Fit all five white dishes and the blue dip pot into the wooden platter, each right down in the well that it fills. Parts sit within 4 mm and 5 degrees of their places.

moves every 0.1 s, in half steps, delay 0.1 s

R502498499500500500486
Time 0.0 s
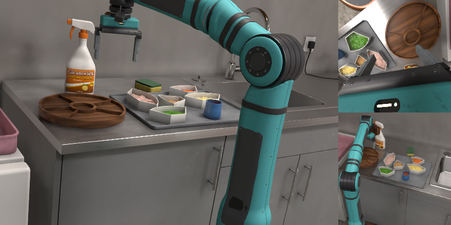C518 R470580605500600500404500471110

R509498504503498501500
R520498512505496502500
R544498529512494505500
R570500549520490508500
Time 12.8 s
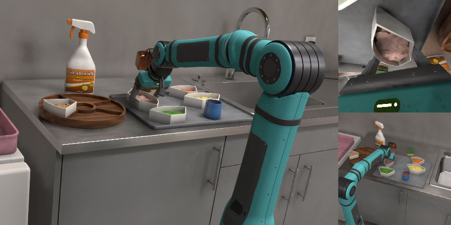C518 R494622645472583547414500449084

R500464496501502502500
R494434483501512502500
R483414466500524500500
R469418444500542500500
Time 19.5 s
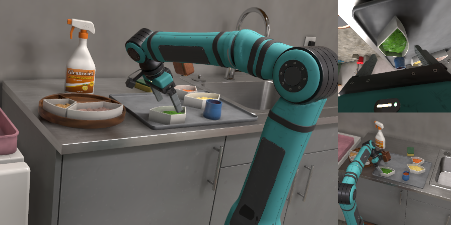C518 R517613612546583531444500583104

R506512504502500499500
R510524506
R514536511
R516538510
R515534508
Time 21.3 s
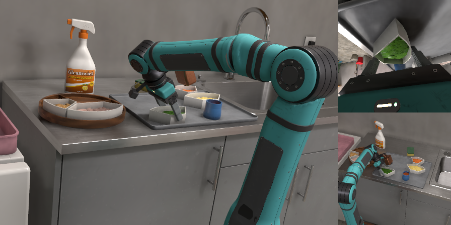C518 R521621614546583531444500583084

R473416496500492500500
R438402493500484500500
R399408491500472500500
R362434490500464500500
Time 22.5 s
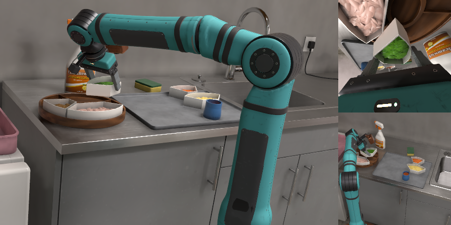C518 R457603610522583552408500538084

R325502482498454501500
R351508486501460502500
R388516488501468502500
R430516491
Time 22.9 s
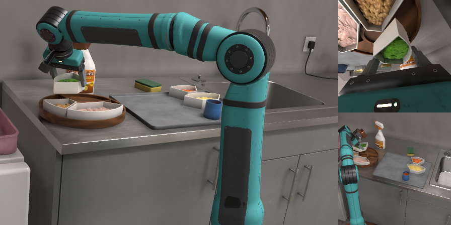C518 R431604607510583555401501516084

R463512494
hold
hold
R502498499500498500500
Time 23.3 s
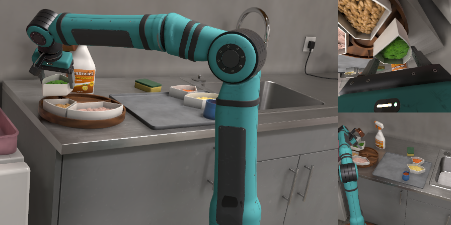C518 R427606607507583555401500512084

hold
hold
hold
R504506500501500502500
R504518500
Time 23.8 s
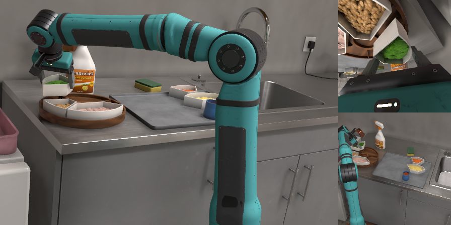C518 R427606607507583555401501511084

R505530502
R503536501
R503534501
R502530499
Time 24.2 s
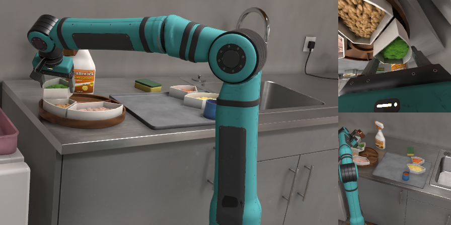C518 R427611607506583556401500511084

R504524498
R502520499
R502516499
R502514499
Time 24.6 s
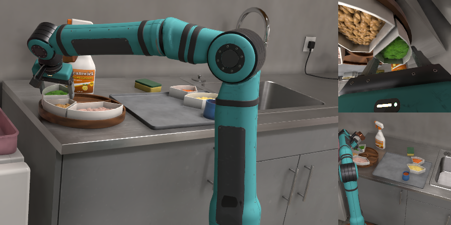C518 R427616607506583556401500511084

R504510498
hold
hold
hold
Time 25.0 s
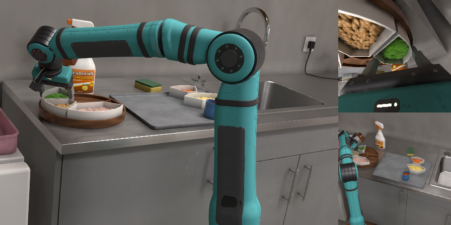C518 R427618607506583556401500511084

R502498499
hold
R502498499498500501510
hold
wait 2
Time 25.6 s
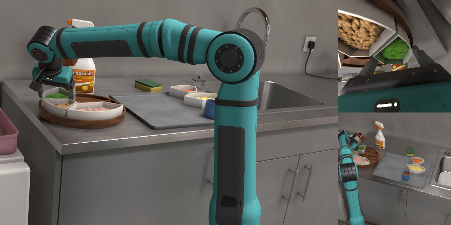C518 R427618607506583555401500511094

R504494498
R504482500
R508466503501498502500
R522448516501488502500
R541440533500476500500
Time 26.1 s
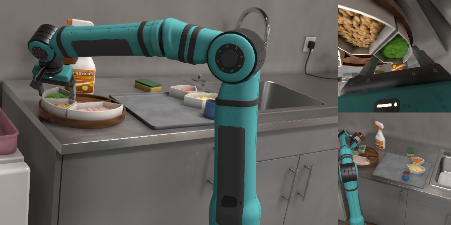C518 R427616608506583555401500511094

R571450556500458500500
R596468579500444500500
R620486594502432499500
R634498600503428496500
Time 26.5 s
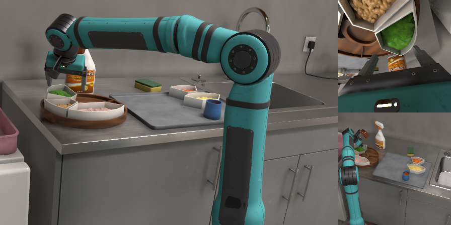C518 R436607616491583554401497488098

R638508598504428494500
R633514594502432490500
R622514588502432490500
R617512584503434492500
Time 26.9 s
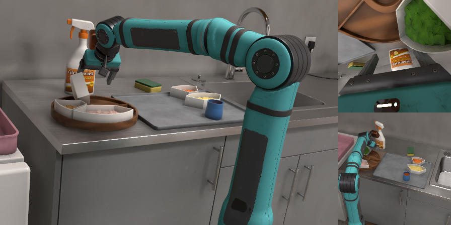C518 R456606632470583547412496452094

R614504583504432495500
R614496583504434498500
R615496585504434498500
R620498589502430499500
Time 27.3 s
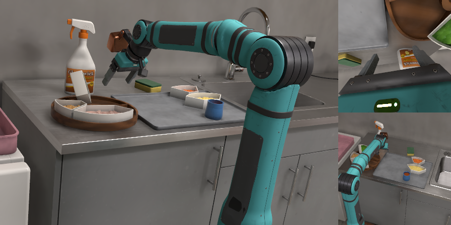C518 R472608643459584536432498427094

R626496593502426499500
R632496596502424499500
R637496596503422501500
R639498595500422500500
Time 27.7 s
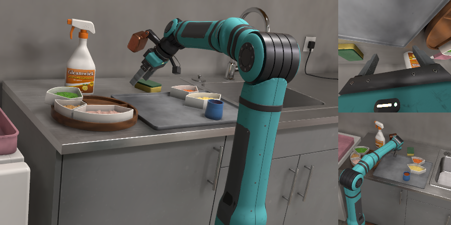C518 R493608660448584516470500405094

R639498595500422500500
R640498594500422500500
R640500594500422500500
R636508590499426498500
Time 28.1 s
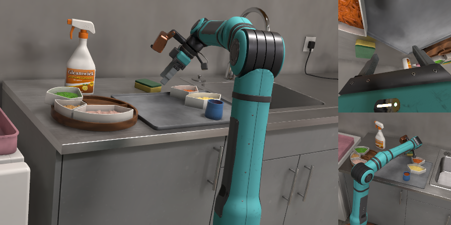C518 R512608673445583496507500400094

R626520584499432498500
R601528565499446498500
R573528546499460498500
R542520526499476498500
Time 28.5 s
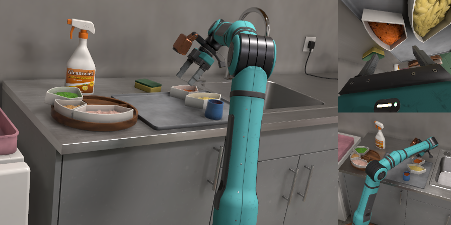C518 R534611688450583475546501411094

hold
hold
hold
R499500498
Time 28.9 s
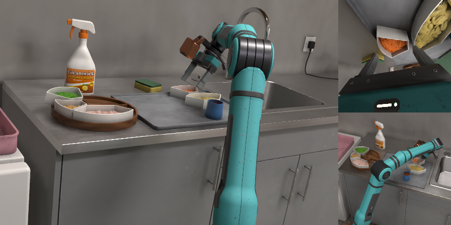C518 R538613690453583471552500415094

hold
hold
hold
R496498497
R495496496
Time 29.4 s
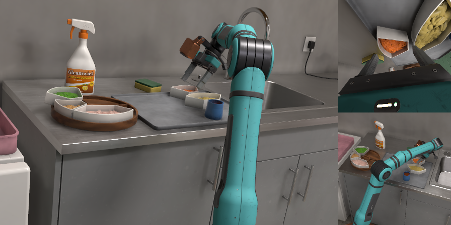C518 R538613690453583471552500415094

hold
hold
hold
hold
R496500497502500499495
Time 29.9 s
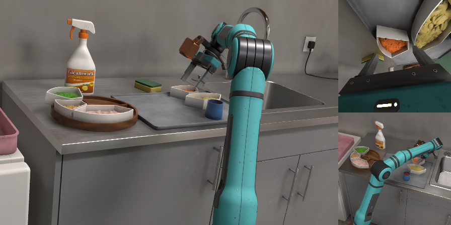C518 R538613690453583471552500415094

R496504497502498499500
R495508496
R495510496
R495512494501498497500
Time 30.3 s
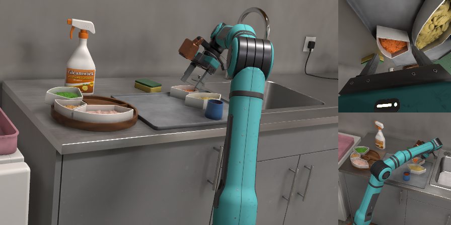C518 R537615690454584471553500415089

R495512494
R493512495
R493512495
R495512494
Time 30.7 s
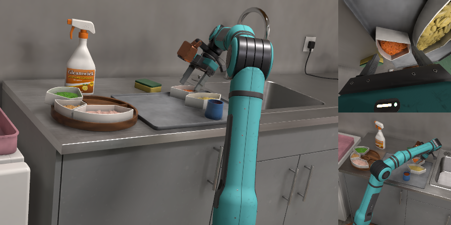C518 R536617690455584471554500416089

R495512494
R495512494
R493512495
R493512495
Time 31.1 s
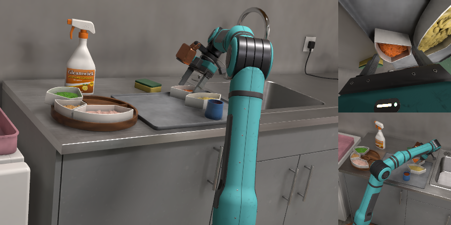C518 R536619689455584471554500416089

R495512494
R495510494
R495508496
hold
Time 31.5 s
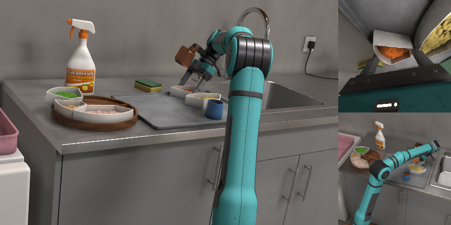C518 R535621688455584471554500416089

hold
hold
hold
R499496498500500500484
hold
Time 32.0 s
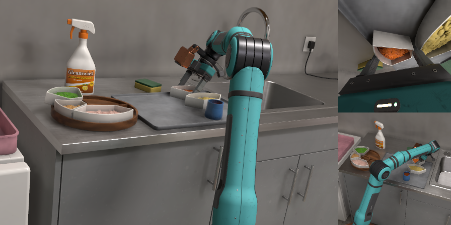C518 R535622688455584471554500416083

hold
hold
R500490496
R500476496
R495450491500504500500
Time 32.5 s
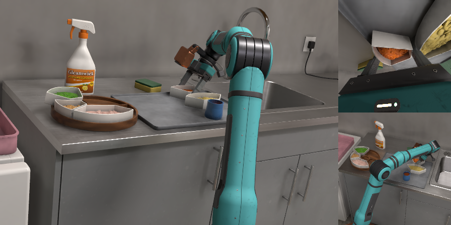C518 R535621688455584471554500416084

R485418479500514500500
R466402455500530500500
R443406424500550500500
R422430396501568502500
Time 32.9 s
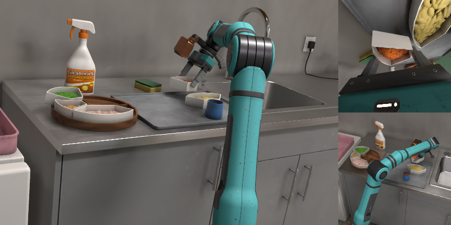C518 R531608683452584477542499409084

R408458377501582502500
R402478366501590502500
R399492361501594502500
R400496358501596502500
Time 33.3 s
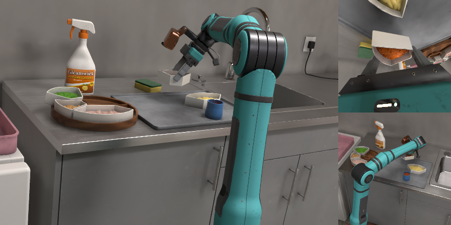C518 R516603664446584501497499400084

R402498357503596501500
R408498360503592501500
R416498370503586501500
R425498379501580502500
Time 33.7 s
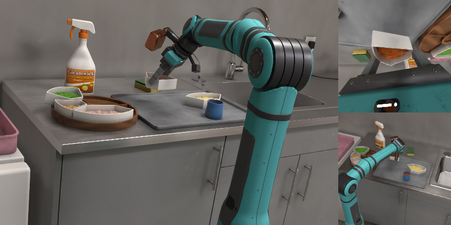C518 R501603642454585527449500414084

R429496388501574502500
R434496392501570502500
R437496395501566502500
R438498397501566502500
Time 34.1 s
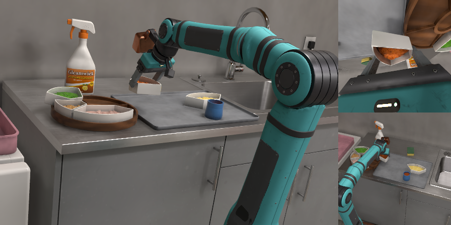C518 R490603625469585543419500441084

R438500397501566502500
R445506407501560502500
R455514426501548502500
R472514449501532502500
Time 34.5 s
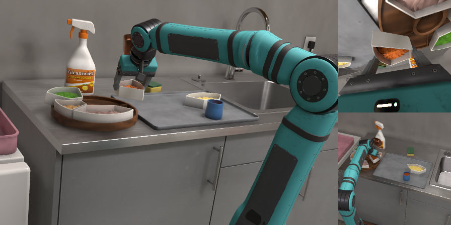C518 R481605610484584551405500470084

hold
R495502487500508500500
hold
hold
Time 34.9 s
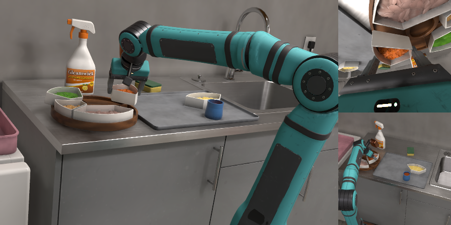C518 R479606607488584553403500478084

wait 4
R504498498
hold
hold
hold
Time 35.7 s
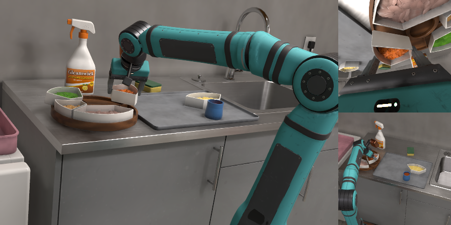C518 R479606607488584553403500478084

R502500499
R502510499
R500520500
R500532500
R501536497
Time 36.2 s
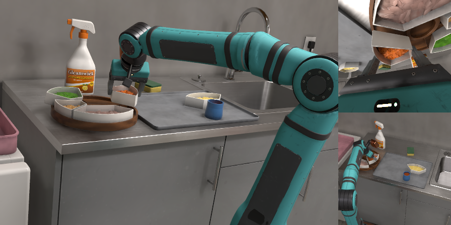C518 R479608607488584553403500478084

R501536497
R501530497
R502526499
R502524499
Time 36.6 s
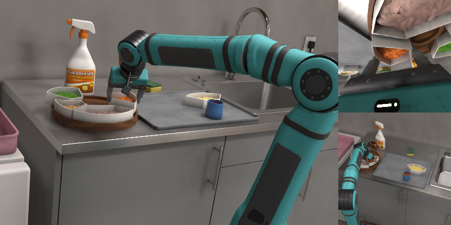C518 R479614607488584553403500478084

R502518499
R501514497
R501508497
R501504497
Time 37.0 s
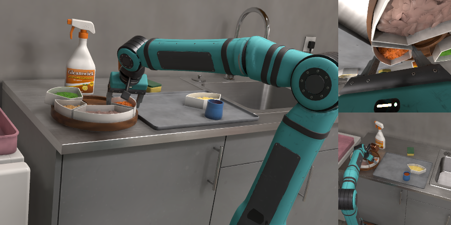C518 R479617607488584553403500478084

hold
hold
R502500499500500500510
hold
hold
